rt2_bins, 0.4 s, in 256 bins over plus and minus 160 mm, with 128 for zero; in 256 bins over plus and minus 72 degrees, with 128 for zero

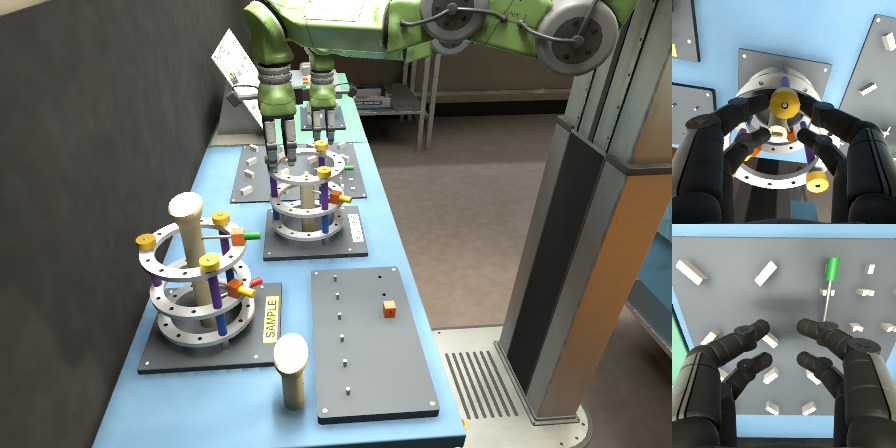R 469 -333 75, 0 0 -100, -3 100 0, 24, tips 18 -20 147, 18 20 146, -18 21 146, -18 -20 146. L 570 -4 173, 0 0 -100, 13 -99 0, 26, tips 18 21 147, 18 -21 147, -18 -21 147, -18 22 147. Base. Camera 524 857 564, -6 -84 -54, -100 8 0

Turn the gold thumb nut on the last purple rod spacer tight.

0 128 128 128 128 128 128 205 128 128 128 128 128 128 128 128 128 128 128 128 128 127 128 128 128 135 241 129 118 124 128 141 122 128 141 122 128 114 122 128 128 128
